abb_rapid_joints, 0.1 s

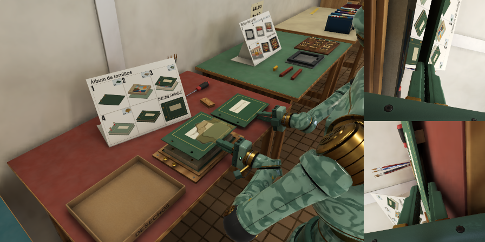R joints 34 58 -77 117 -27 -74 37, 489 -261 840, 98 1 -22, -22 -3 -98, 14. L joints 41 29 -87 111 -27 -101 36, 486 86 896, 100 1 3, -3 0 100, 3. Torso joints 300. Base. Camera 61 764 1554, 55 -61 -57, -75 -66 -3
T_ROB_R: MoveAbsJ [33.7,58.1,-77.0,117.5,-27.3,-73.6,36.6], vmax, fine, tool0;
T_ROB_R: g_MoveTo 14.0;
T_ROB_L: MoveAbsJ [41.1,28.8,-86.9,111.5,-26.9,-101.4,36.4], vmax, fine, tool0;
T_ROB_L: g_MoveTo 3.4;
Set_torso [300.2];
Set_base [0.0,0.0,0.0];

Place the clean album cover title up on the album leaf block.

T_ROB_R: MoveAbsJ [34.2,57.7,-76.9,116.5,-27.3,-72.9,36.4], vmax, fine, tool0;
T_ROB_L: MoveAbsJ [41.1,28.8,-87.0,111.3,-27.2,-101.5,36.6], vmax, fine, tool0;
T_ROB_L: g_MoveTo 0.0;
Set_base [0.0,0.1,0.0];
